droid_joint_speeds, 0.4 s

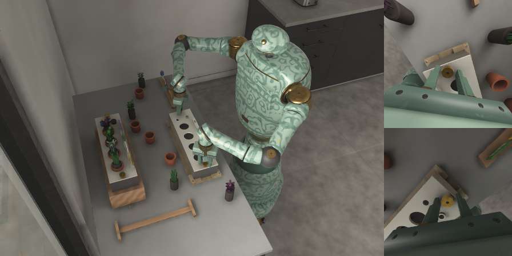R joints 89 52 -94 115 -130 100 74, 426 -232 101, 0 -1 -100, -67 -74 1, 38. L joints 74 31 -71 93 113 -122 -36, 499 152 104, 0 1 -100, 70 -71 -1, 38. Torso joints 351. Base. Camera 1076 1020 1438, -35 -60 -72, -87 50 0

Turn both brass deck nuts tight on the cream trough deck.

[0.21, -0.01, -0.26, 0.01, 0.15, -0.19, -1.95, 0.65, 0.23, 0.05, -0.32, 0.00, 0.04, 0.30, 1.97, 0.65, 0.000, 0.000, 0.000, 0.000]
